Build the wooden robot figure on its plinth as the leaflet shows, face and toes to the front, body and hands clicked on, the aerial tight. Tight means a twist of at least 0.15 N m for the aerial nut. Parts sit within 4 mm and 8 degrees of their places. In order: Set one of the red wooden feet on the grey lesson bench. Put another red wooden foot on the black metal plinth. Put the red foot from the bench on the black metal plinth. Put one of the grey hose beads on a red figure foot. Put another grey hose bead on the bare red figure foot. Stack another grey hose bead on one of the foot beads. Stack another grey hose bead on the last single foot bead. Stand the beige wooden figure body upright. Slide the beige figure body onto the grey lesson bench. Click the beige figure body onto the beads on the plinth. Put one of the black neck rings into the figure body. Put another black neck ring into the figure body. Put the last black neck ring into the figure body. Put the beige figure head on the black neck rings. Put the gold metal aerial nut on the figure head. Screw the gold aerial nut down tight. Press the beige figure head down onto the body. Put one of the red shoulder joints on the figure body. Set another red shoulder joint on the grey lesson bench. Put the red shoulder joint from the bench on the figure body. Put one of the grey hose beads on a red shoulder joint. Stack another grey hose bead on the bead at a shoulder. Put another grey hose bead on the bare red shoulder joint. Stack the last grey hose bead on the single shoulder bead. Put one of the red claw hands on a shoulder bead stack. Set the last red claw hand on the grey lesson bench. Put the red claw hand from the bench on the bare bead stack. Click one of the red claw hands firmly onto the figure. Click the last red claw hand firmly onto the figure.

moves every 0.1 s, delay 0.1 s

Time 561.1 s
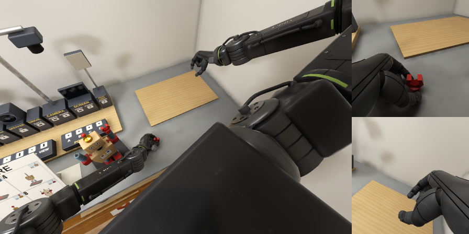C557 R522598374462592500459483590016t512519604i512560605m506537562r492533555l482533550e594517315 L477671326554580527545500411012t513477604i513442605m505463563r492467555l482467550e420601243 E457557

Lt500497500i500503500
Lt500497500
Lt500501500i500499500
Lt500497499i500503499m500500498r500499499l500500499
L500494498m500500497r500499498l500500498
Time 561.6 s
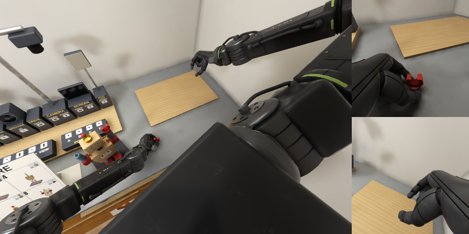C557 R522598374462592500459483590016t512519604i512560605m506537562r492533555l482533550e594517315 L477671326554580527545500411010t513476604i513443605m505463563r492467555l482467550e420601243 E457557

L500485498t500496499
L496473493501498500500m500500497r500500498l501499498
L491461483501495500500r500500498e474484490
L484455470500491500500m500500498e466483479
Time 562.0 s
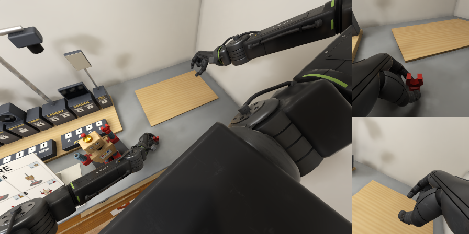C557 R522598374462592500459483590016t512519604i512560605m506537562r492533555l482533550e594517314 L476666325553580528546500411008t513474604i513444605m505463559r492466552l482467547e417599243 E457557

L478453458500489499500l500500499e462484469
L473455450500487499500e463486460
L471456447500486499500i500504500e465486456
L469456448500486499500t500496499m500500499r500499499e468484454
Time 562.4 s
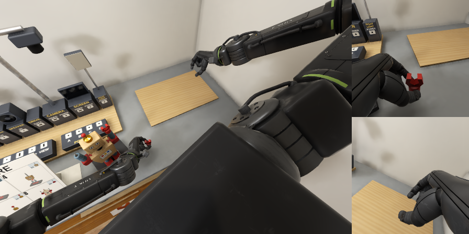C557 R522598374462592500459483590016t512519604i512560605m506537562r492533555l482533550e594517315 L468651312550580535557500418008t513474604i513444605m505463558r492466551l482467546e406594234 E457557

L466456451500486499500i501505499l500500499e471482454
L462455455500486499500t500495499r500499499e472478454
L458454460500486499500i501505499m500500499l500499499e474473454
L454453466500486499500r500500499e476469455
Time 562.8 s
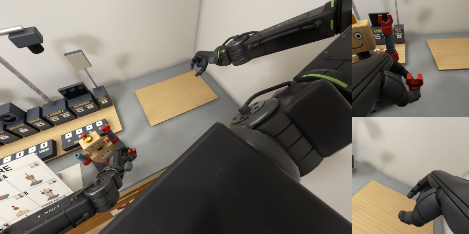C557 R522598374462592500459483590016t512519604i512560605m506537562r492533555l482533550e594517315 L457636297544579542570499428008t512474604i513445605m505463557r492465550l482466545e395589219 E457557

L451453472500486499500t501495499e479465456
L448454479501486499500e482462459
L445455486501486500500
L443456492501486500500
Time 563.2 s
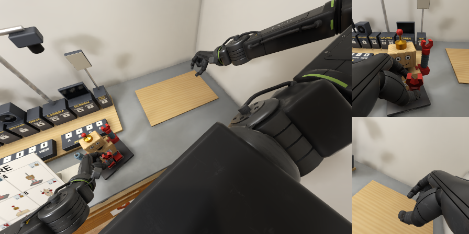C557 R522598375462592500459483590016t512519604i512560605m506537562r492533555l482533550e594517315 L440621289538579549580499440007t513474604i513445605m505463556r492465550l482466545e388578205 E457557

L441456496500486499500
L441466497500486499500
L441482498500486499500
L451502498501489500500
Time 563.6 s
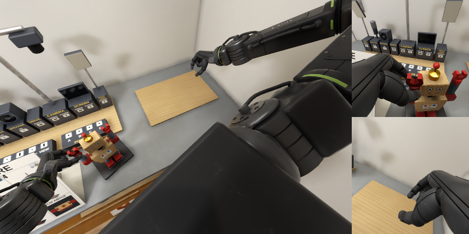C557 R522598375462592500459483590016t512519604i512560605m506537562r492533555l482533550e594517315 L421608288530578554589498454007t513474604i513445605m505463556r492465550l482466545e385566193 E457557

L468518499501492500500e502502491
L485522498e502505499
L495515499
hold
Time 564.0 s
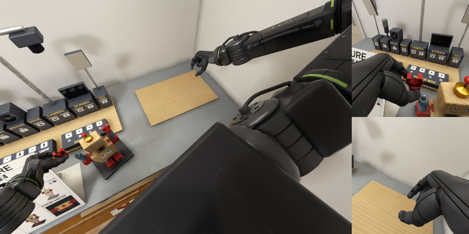C557 R522598375462592501459483590016t512519604i512560605m506537562r492533555l482533550e594517315 L410612289526578557592498461007t513474604i513445605m505463556r492465550l482466545e386564189 E457557

hold
hold
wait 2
L506500503501499501500
L512500506502498501500
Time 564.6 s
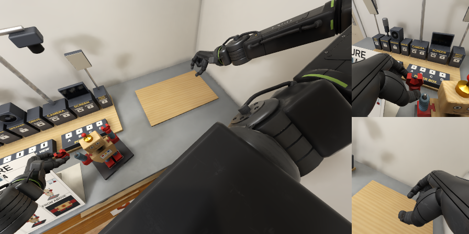C557 R522598375462592501459483590016t512519604i512560605m506537562r492533555l482533550e594517315 L410613289526578557592498462007t513474604i513445605m505463556r492465550l482466545e386565189 E457557

L514503507502497501500
L512505506502497501500
L507507503
L503508501
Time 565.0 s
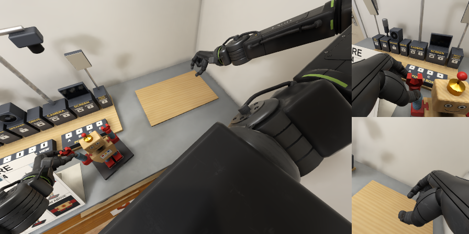C557 R522598375462592500459483590016t512519604i512560605m506537562r492533555l482533550e594517315 L413614291523577559593500464007t513474604i513445605m505463556r492465550l482466545e386568193 E457557

L501508499
L500508498
L500508498
L500508499
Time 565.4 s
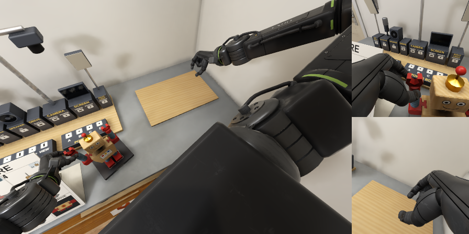C557 R522598375462592500459483590016t512519604i512560605m506537562r492533555l482533550e594517315 L414617291522577560594500465007t513474604i513445605m505463556r492465550l482466545e386570195 E457557

hold
hold
hold
L500500498
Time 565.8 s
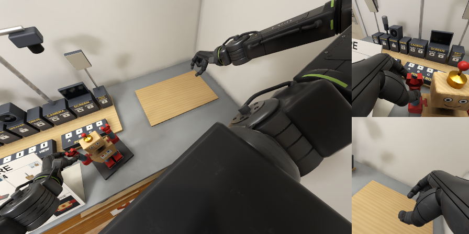C557 R522598375462592500459483590016t512519604i512560605m506537562r492533555l482533550e594517315 L414619291522577560594500465007t513474604i513445605m505463556r492465550l482466545e386571195 E457557

hold
hold
hold
Lt500497499i500504499
